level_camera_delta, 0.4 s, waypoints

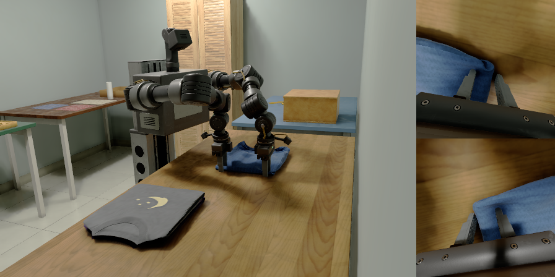R 45 509 1418, 4 100 8, 38 -9 92, 37. L 220 508 1344, 3 100 8, -39 8 -92, 37. Base. Camera 527, -1 26 97, 100 4 0

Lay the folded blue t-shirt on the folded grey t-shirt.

R502502503499500501490 L502503504500500500490 B500500500
